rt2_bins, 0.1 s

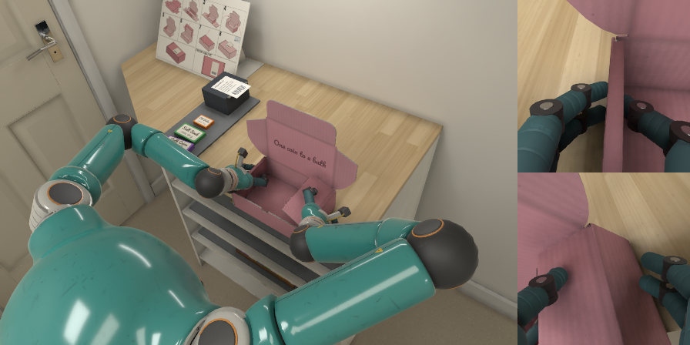R 522 -107 70, 76 33 -56, -20 -70 -69, 66, tips 0 -42 145, 12 41 146, -12 41 146. L 547 127 28, 78 7 -62, 6 -100 -4, 4, tips 0 18 144, 12 -2 147, -12 -3 143. Base. Camera -26 -443 913, 48 47 -74, 62 -78 -10

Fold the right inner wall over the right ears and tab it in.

0 130 131 125 112 123 136 120 128 128 128 128 128 128 128 128 128 128 128 128 128 128 128 255 128 128 128 128 128 128 128 128 128 128 128 128
